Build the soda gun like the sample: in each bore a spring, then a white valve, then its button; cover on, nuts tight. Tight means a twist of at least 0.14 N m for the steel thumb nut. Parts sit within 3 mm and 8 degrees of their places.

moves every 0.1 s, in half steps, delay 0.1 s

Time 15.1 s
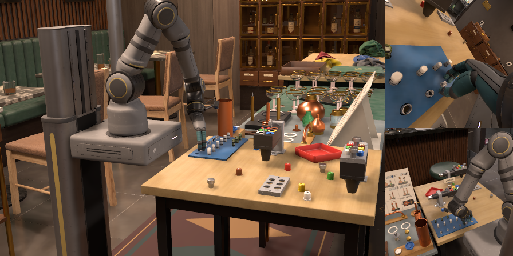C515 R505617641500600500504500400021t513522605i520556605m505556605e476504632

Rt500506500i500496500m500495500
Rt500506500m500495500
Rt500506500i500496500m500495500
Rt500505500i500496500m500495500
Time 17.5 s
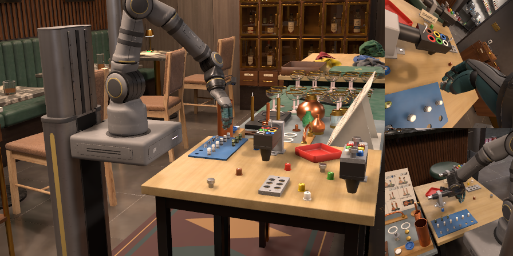C515 R530593626499600501532501405005t513531605i520549605m506549606e460498632

R625472421499458497500e550522439
R619480424501462498500
R606490430501466498500
R582504446501474498500
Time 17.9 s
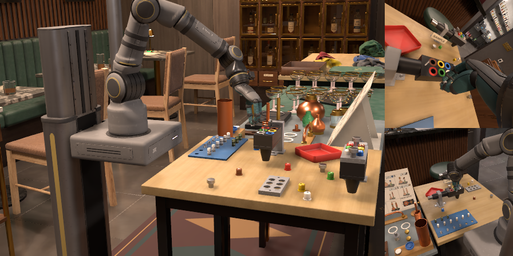C515 R550588613499600500552501415005t513531605i520549605m506549606e468502623

R556514463499480497500
R530514480
hold
hold
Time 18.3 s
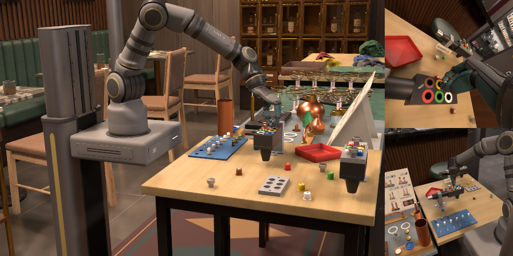C515 R559589607500600500561500421005t513531605i520549605m506549606e473505618

R502502501500500500500t499506498
hold
R500500500
R498500499
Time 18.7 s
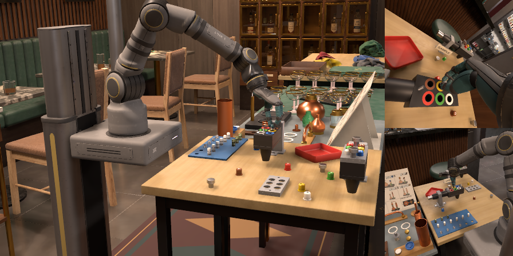C515 R560590607500600500561500421005t513531605i520549605m506549606e473505618

R497500501
R497504501
R497508501
R498510499
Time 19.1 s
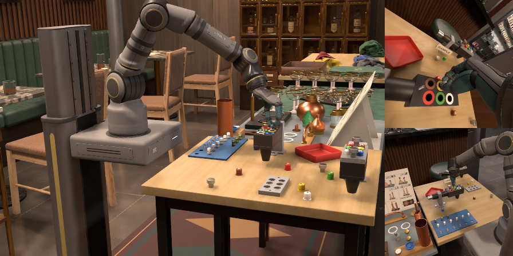C515 R559590607500600500561500421005t513531605i520549605m506549606e473505618

R499510497
R501506498t500503499i500499499m500498499
Rt501500500i500499500m500499500
R500502500t500499500i500501500m500501500
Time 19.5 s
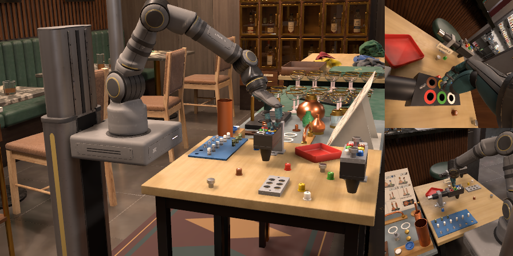C515 R559591607500600500561500421006t513531605i520549605m506549606e473505618

Rt500499500i500502500m500502500
Rt500498500i500503500m500503500
Rt500497500i500504500m500503500
Rt500494499i500506500m500505499
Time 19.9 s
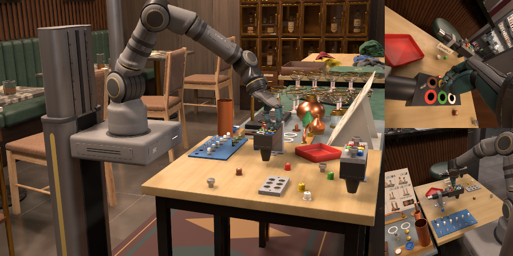C515 R559592607500600500561500421010t513529605i520551605m506551606e474506618

Ri500503500
Ri500501500m500502499
Rt500499500
hold
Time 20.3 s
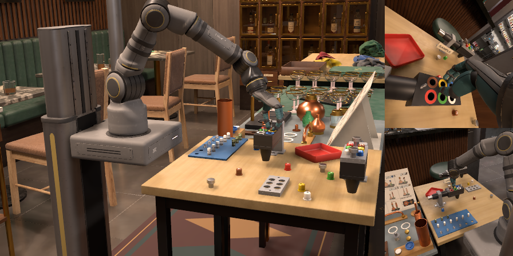C515 R559592607500600500561500421019t513524604i520555605m506555605e474506618

hold
R491488507500502500500
R478478517500504500500
R448480541500510500500
R419492566500516500500t500498500i500502500m500501500
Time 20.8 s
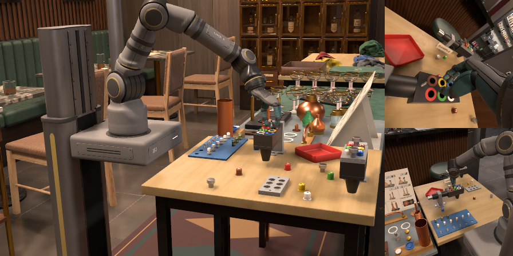C515 R556589610500600500559500420018t513524605i520555605m506555605e471503621

R395508589500522500500
R383520601500524500500
R378530602501524503500
R377538604501524503500
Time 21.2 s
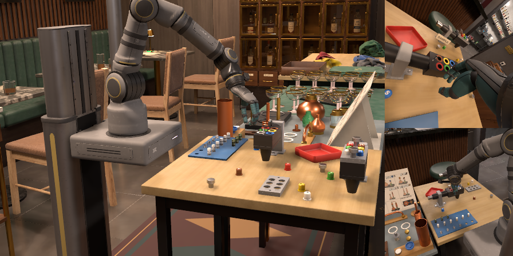C515 R538592625501600500549499413022t513522605i520557605m506556605e461498631

R378546602501524503500
R381554600500524500500
R391562591500524500500
R402570580501520503500e558516492
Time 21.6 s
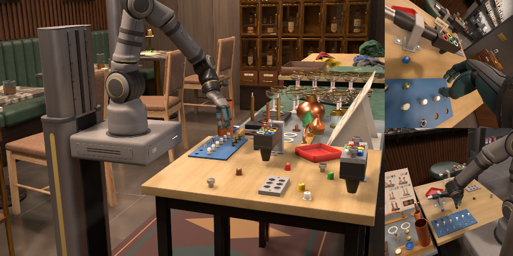C515 R519600642501600500537499407022t513522605i520557605m506556605e459497637

R429570558501514503500
R455562536501508503500
R480542518
hold
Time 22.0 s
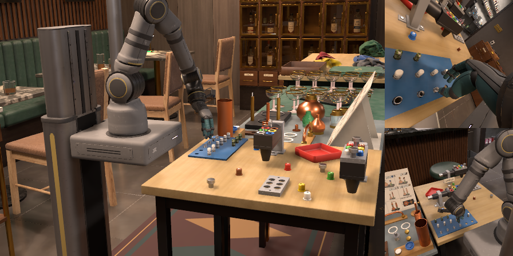C515 R509610650500600499531499405022t513522605i520557605m506556605e471501635

hold
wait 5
R502498497
hold
hold
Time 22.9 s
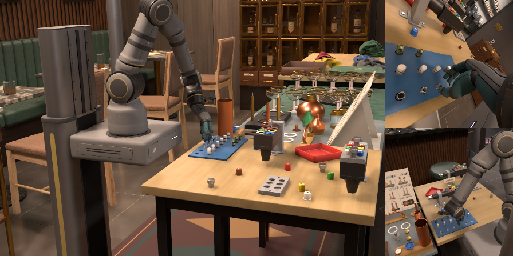C515 R509611650500600500531500405022t513522605i520557605m506556605e472502635

hold
R498510499
R498520499
R498528499
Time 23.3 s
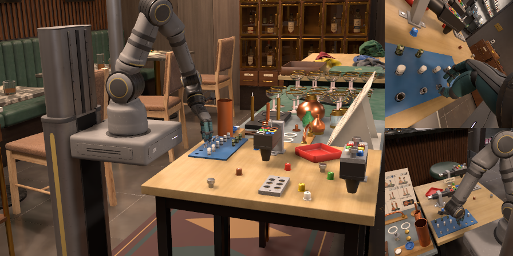C515 R509612650500600500531500405022t513522605i520557605m506556605e473503635

R498526499
R501520498
R501514498
R501508498
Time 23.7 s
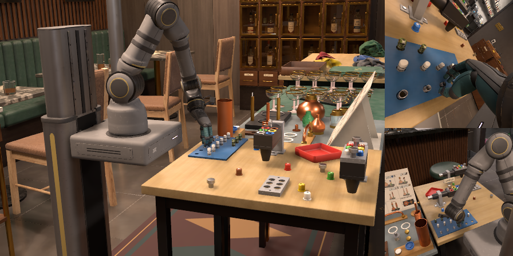C515 R509616650500600500531500405022t513522605i520557605m506556605e478505635

hold
hold
Rt500503500i500497500m500497500
Rt500506500i500495500m500495500
Ri500495500
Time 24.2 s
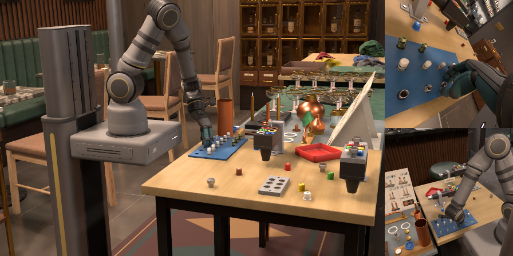C515 R509617650500600500531500405017t513524605i520554605m506554605e478505635

Rt500505500i500495500m500495500
Rt500505500i500495500m500495500
Rt500505500i500495500m500495500
Rt500503500i500494500
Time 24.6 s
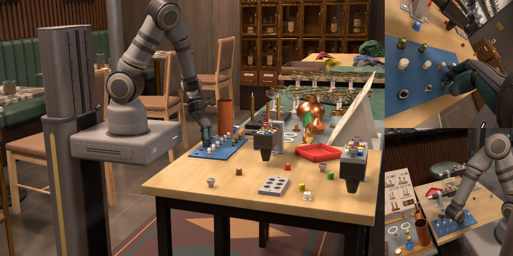C515 R509617650500600500531500405007t513529605i520549606m506549606e478505635

Rt500499500i500494500m499500500
Rt500505498i499498499m499497499
Rt500507498
Rt500508498i499499499m500496499
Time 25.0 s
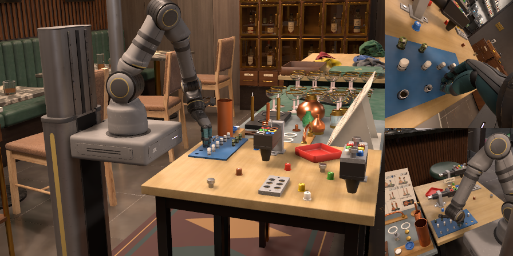C515 R509617650500600500531500405005t513529605i520546606m505548606e478505635

hold
hold
Rm500496498
hold
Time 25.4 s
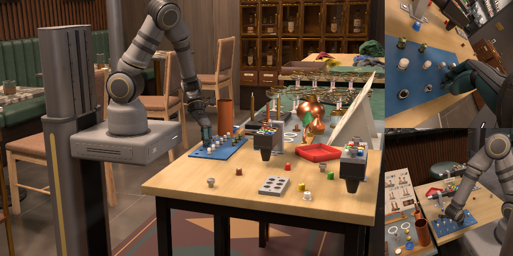C515 R509617650500600500531500405005t513530605i520547606m505548606e478505635

hold
R502482497
R507460492
R523430476501496498500
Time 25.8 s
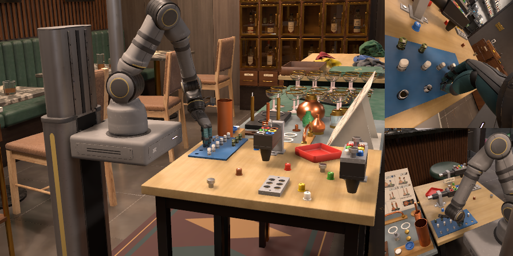C515 R509615650500600500531500405005t513530605i520547606m506548606e475504635

R544414456501490498500
R569410434500484500500
R589414415500480500500
R603426403500476500500
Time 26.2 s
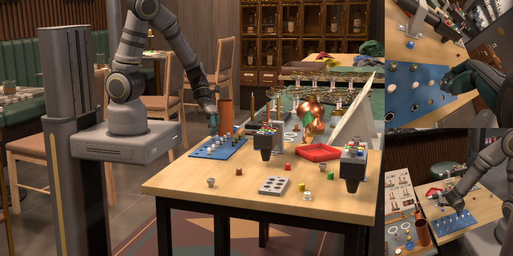C515 R518601641500600500537500407005t513530605i520547606m506548606e459498636

R612436396500474500500
R614446393500474500500
R615454391500474500500
R610466395498474499500e543516439
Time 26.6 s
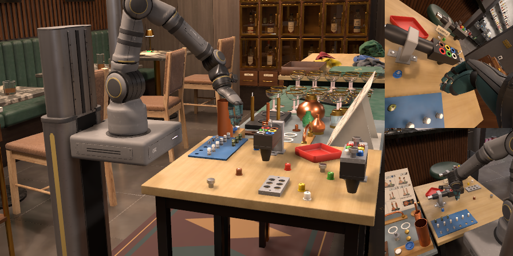C515 R537591624499600501550501413005t513530605i520547606m506548606e459498632

R601476404498476499500
R579494424498482499500
R555508446501488498500
R531514472
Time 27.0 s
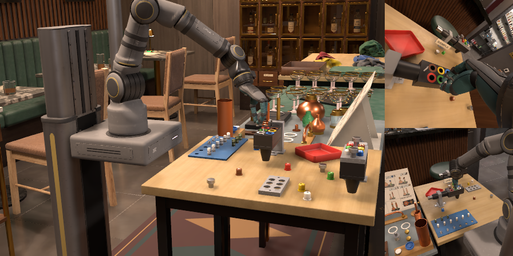C515 R551588611499600500560500420005t513530605i520547606m506548606e467501623

hold
R504502498498498499500
hold
hold
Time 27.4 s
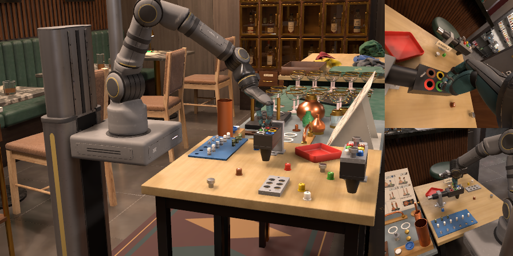C515 R553589609500600500561500421005t513530605i520547606m506548606e468502622

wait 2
R500502500
R500504500
R500508500
R500510500
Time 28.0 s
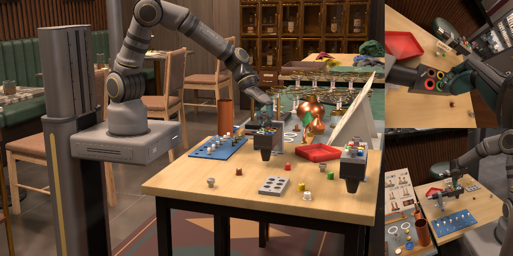C515 R553590610500600500561500421005t513530605i520547606m506548606e468502622

R500510500
R500508500t499504499m500497499
Rt500501500i500499500m500499500
Rt500499500i500501500m500501500
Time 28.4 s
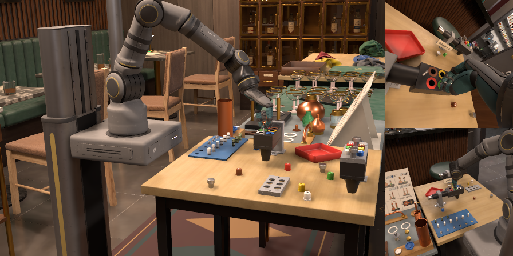C515 R553591610500600500561500421005t513530605i520547606m506548606e469502621

Rt500499500i500502500m500501500
Rt500498500i500503500m500502500
Rt500498500i500503500m500503500
Rt500495500i500507500m500506500
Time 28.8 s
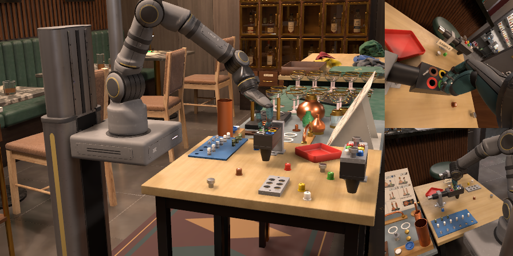C515 R553592610500600500561500421009t513528605i520549606m506550606e469503621

Rm500505499
Rt500497499i500504499
hold
hold
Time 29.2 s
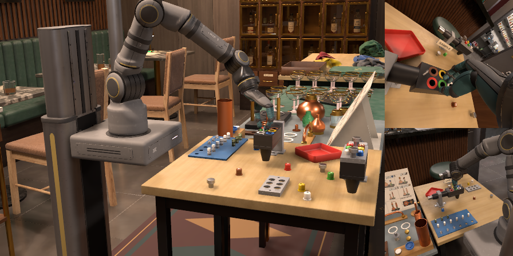C515 R553591610500600500561500421018t513524605i520555605m506555605e469503621

hold
Rm500499500
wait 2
R493490508
R483480520
R460482548
R437492576t500499500i500501500m500502500
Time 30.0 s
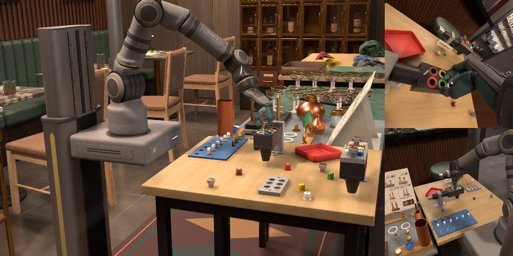C515 R552590612500600500561500421018t513524604i520555605m506554605e466501624

R417508602
R404520616
R400530620502500501500
R400538620
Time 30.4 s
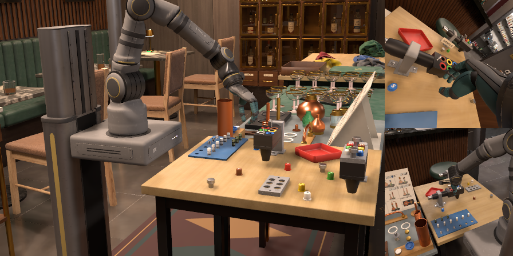C515 R538591628501600500561499421021t513523604i520556605m506556605e457497634

R402546619
R404554616
R412564606
R424572590
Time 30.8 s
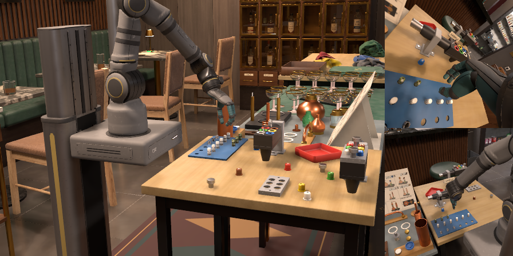C515 R522599648501600500561500421021t513523604i520556605m506556605e456497638

R447570566e603530479
R467562541e595534484
R486540520
R494520506
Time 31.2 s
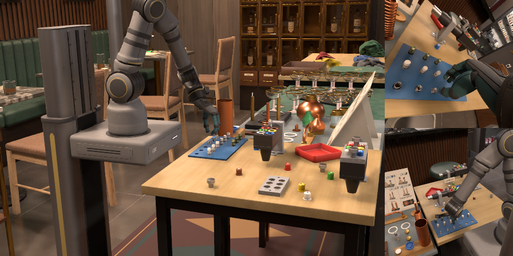C515 R513610659500600500561500421021t513523604i520556605m506556605e471502636

hold
hold
hold
R501510498
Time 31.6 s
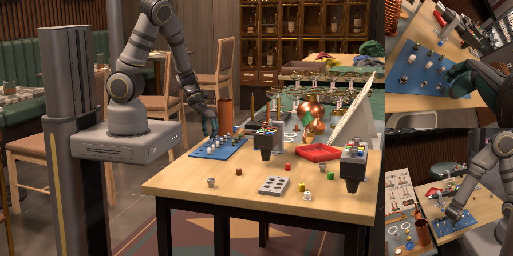C515 R512611659500600500561500421021t513523604i520556605m506556605e472502636

R501520498
R501526498
R499526497
R499520497
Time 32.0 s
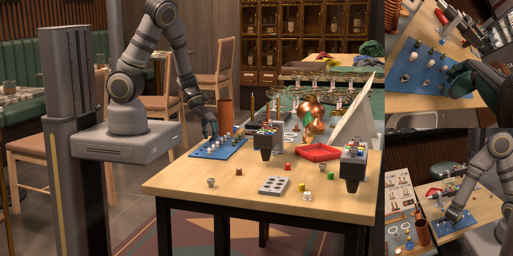C515 R513615659500600500561500421021t513523604i520556605m506556605e477504636

R499516497
hold
hold
hold
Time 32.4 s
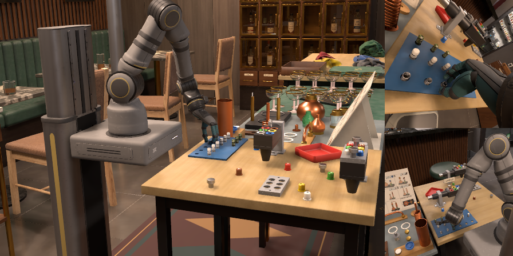C515 R512617659500600500561500421021t513523604i520556605m506556605e479506636

Rt500502500i500498500m500497500
Rt500504500i500496500m500495500
Rm500495500
Rt500504500i500496500m500495500
Rt500503500i500496500m500495500
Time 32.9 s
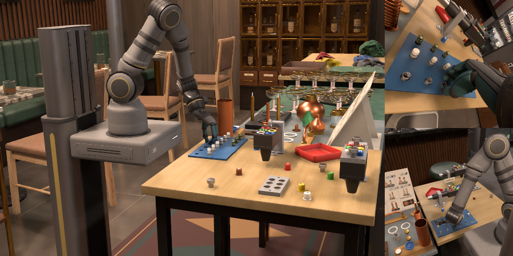C515 R512617659500600500561500421012t513527604i520552605m506551605e479506636

Rt500503500i500496500m500495500
Rt500503500i500496500m500495500
Rt500499500i500495500m500499499
Rm500500499
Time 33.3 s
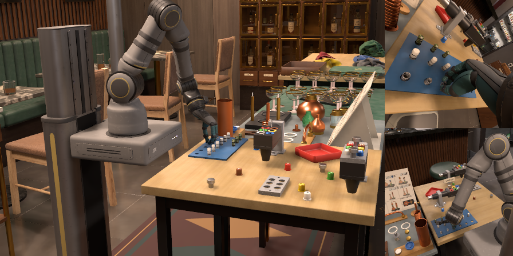C515 R512617659500600500561500421007t513528605i521548605m506547606e479506636

Ri499495500
Rt500505499i499500499m499497499
Rt500507498i499500499
Rt501506499
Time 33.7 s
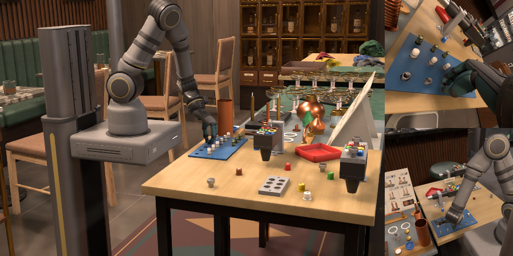C515 R512617659500600500561500421006t513528604i520546605m505546605e479506636

hold
hold
R502480497t500503499i500498499
R507458492
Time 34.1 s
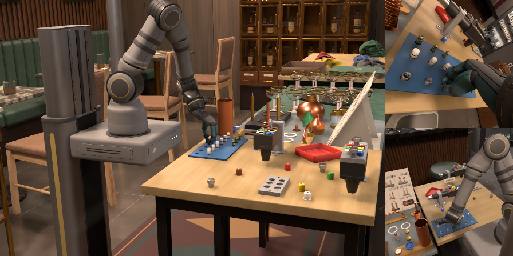C515 R512617659500600500561500421006t513529604i520547605m505546605e478505636

R524430475500496500500
R545414455500492500500
R569410429500488500500
R588414410500484500500
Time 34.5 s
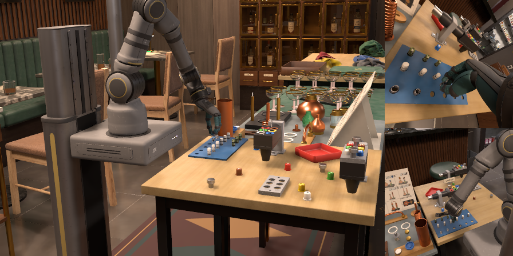C515 R518604653500600501564501423006t513528604i520547605m505546605e462498636

R600426396498482499500
R609436390498480499500
R611446386498480499500
R611454386500480500500
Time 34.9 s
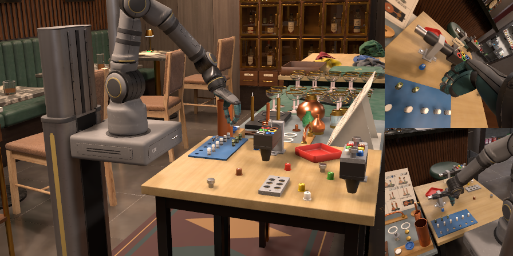C515 R536593636500600500571500430006t513528604i520547605m505546605e456497635

R607466389500482500500
R598478395498482499500e551522428
R576496417498486499500t499504499i499499500
R554508444
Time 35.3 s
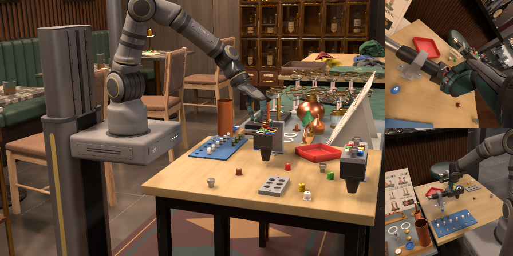C515 R552588619499600500578500437006t513528604i520547605m505546605e464500625

R529512471
R512508488500498500500
hold
hold
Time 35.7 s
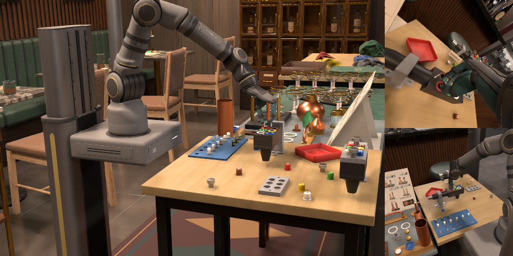C515 R556590616500600500579500439006t513529604i520547605m505546605e467502621

R500500500
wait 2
R500502500
R500504500
R500508500
R501508498
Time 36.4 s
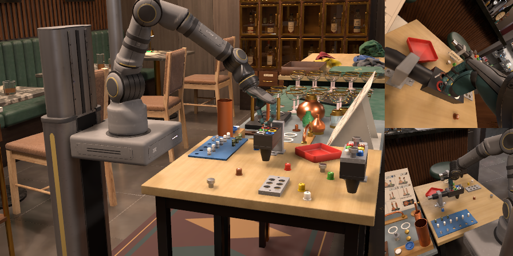C515 R556590616499600500579500439006t513529604i520547605m505546605e468502621

R501510498
Rt499501500i500499500m500499500
Rt501500500i500499500m500499500
Rt500499500i500501500m500501500
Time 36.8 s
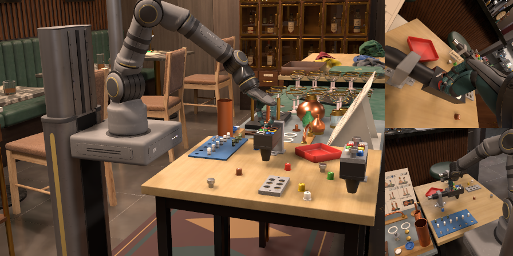C515 R556592616500600500579500439007t512528604i520547605m505547605e468502621

R498500499t500499500i500502500m500502500
Rt500498500i500503500m500503500
Rt500497500i500504500m500503500
Rt500497500i500505500m500506500
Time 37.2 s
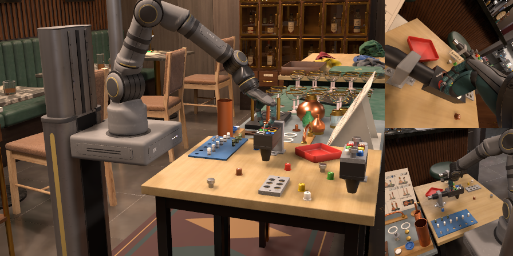C515 R556592616499600500579500439011t513526604i520550605m505549605e468502621

Rt500499500
Ri500503500
hold
hold
Rt500499500
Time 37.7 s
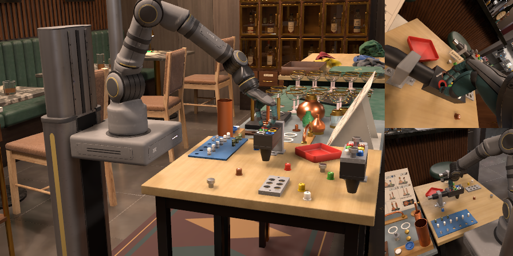C515 R556592616500600500579500439018t513524604i520554605m505554605e468502621

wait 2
R496484502
R490470513
R471462538
R449466567t500498500i500502500m500502500
R428478595
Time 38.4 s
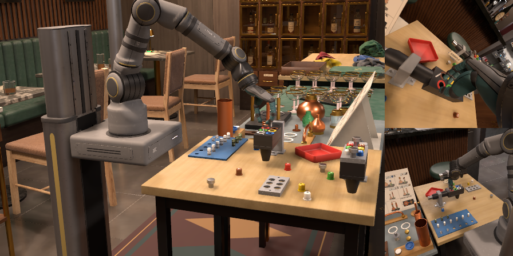C515 R553587619500600500579500439018t513524604i520554605m505554605e463499626

R416490611
R411504620500500500500
R409514620
R410526619
